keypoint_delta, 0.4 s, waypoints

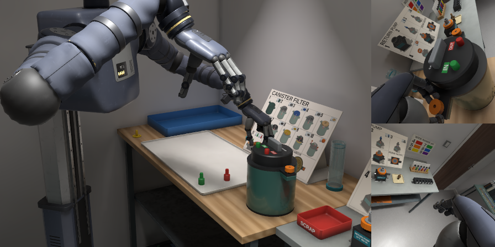R 48 217 864, 0 100 0, 95 0 -31, 96, tips 15 -12 123, 21 106 124, 4 106 125, -13 107 122, -28 104 102. L 246 541 1445, 0 100 0, -87 0 50, 26, tips 15 -25 124, 24 -67 126, 6 -66 125, -9 -41 57, -22 -41 52. Base. Camera 1578, 0 31 95, 100 1 0

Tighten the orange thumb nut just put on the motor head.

R500500500 L500500500493501501507501500t500502500i500497500m500496500r499501504l500502505 B500500500
